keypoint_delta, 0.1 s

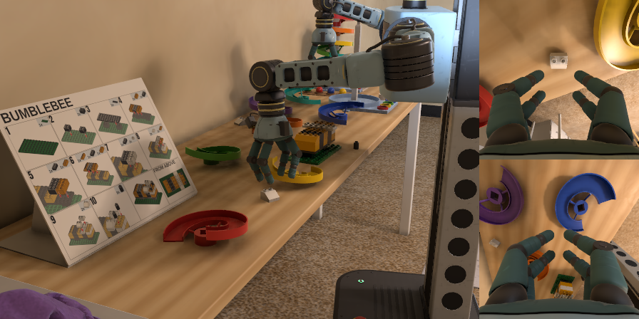R 286 301 2030, 0 100 -1, 98 0 -20, 13, tips 18 -15 131, 19 14 131, -19 14 131, -19 -14 131. L 80 425 1251, 7 99 -10, 81 0 59, 43, tips 19 30 131, 19 -30 131, -19 -30 131, -19 30 131. Base. Camera 492, 0 30 95, 100 0 0

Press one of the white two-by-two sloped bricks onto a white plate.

R500500500500500499500500499t500500500i500499500m500500500r500501500 L500500500497500497504500503t500501500i500500500m500500500r500500500 B500500500
